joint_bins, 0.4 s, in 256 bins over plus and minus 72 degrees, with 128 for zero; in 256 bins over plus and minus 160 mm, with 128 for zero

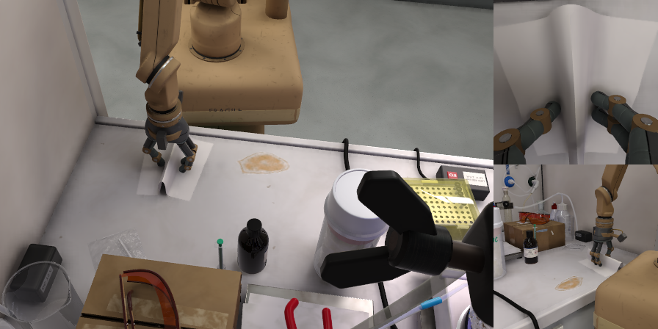R joints 20 34 119 -8 31 -108, 318 -91 914, 0 0 -100, 17 99 0, 29, tips 0 -22 122, 10 21 123, -10 22 123. Torso joints 505. Camera 928 4 1638, -64 5 -77, 5 100 2

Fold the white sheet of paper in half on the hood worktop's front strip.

128 127 129 128 129 128 61 128 128 128 128 128 128 128 128 128 128
